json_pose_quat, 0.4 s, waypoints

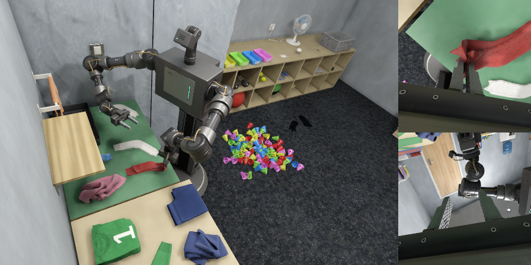R 390 -112 1030, 0 100 0, -100 0 0, 49. L 355 122 833, 2 -13 -99, 20 -97 13, 6. Base. Camera 1138 690 2058, -65 -32 -69, -56 81 15
{"right": {"position": [0.390, -0.112, 1.030], "rotation": [0.500, -0.500, 0.501, 0.499], "gripper": 0.049}, "left": {"position": [0.355, 0.122, 0.833], "rotation": [0.066, 0.992, 0.103, 0.005], "gripper": 0.006}, "base": [0.000, 0.000, 0.000]}

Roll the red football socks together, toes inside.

{"right": {"position": [0.390, -0.112, 1.069]}, "left": {"position": [0.356, 0.122, 0.872], "gripper": 0.000}}
